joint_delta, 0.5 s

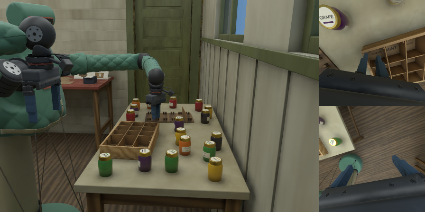R joints 44 106 -30 120 -73 97 -159, 484 -625 314, 0 0 -100, 0 -100 0, 110. L joints 91 37 -93 113 -91 87 47, 689 56 103, 0 -1 -100, -49 -87 1, 22. Torso joints 607. Base. Camera 894 -1302 526, -13 96 -26, 99 14 0

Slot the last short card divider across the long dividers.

R500499503498501504499500 L506584496450506501167500 T497 B500500500
